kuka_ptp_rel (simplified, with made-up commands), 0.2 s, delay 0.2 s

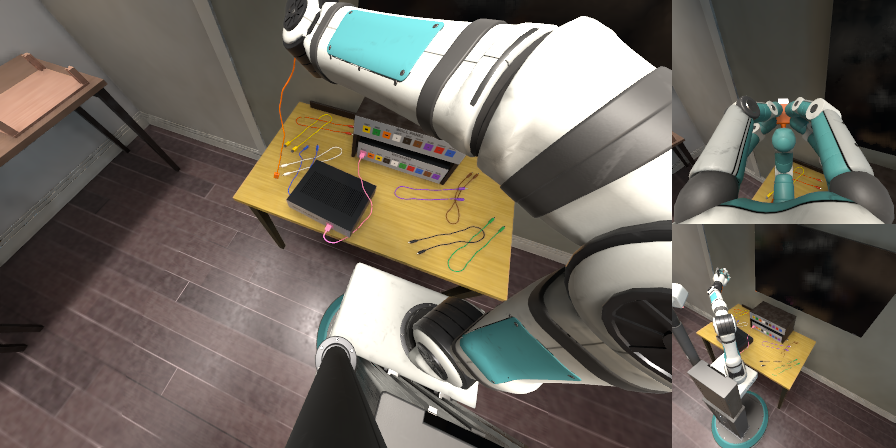R joints -55 1 104 53 -33 98, 534 488 1495, 87 48 11, 33 -41 -85, 19, tips 0 -17 146, 15 -5 147, 10 10 144, 12 -17 93, -15 -7 145. Torso joints 714. Base. Camera -3 211 1637, 39 16 -91, 37 -93 0

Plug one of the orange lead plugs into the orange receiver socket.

PTP_REL {A1 -0.50, A2 0.22, A3 0.29, A4 1.14, A5 -0.78, A6 -0.82}
GRIP(3.7)
